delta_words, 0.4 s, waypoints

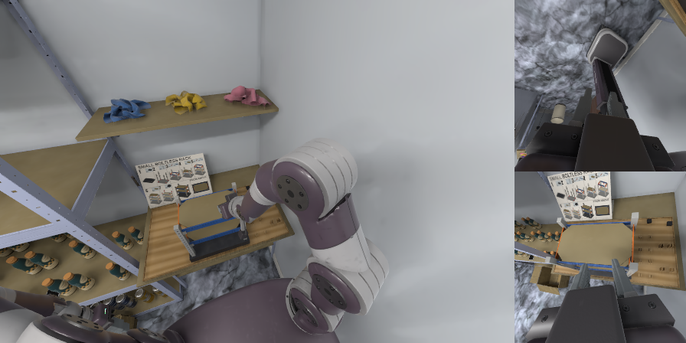R -120 561 392, -46 72 53, 82 11 56, 42. L -420 715 35, 33 94 -10, 75 -19 63, 31. Base. Camera 988, 0 69 72, 100 0 0

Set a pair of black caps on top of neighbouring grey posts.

R right 4 down 4 away 1 tipnear 9 cw 9 tipleft 2 L right 0 B500500500
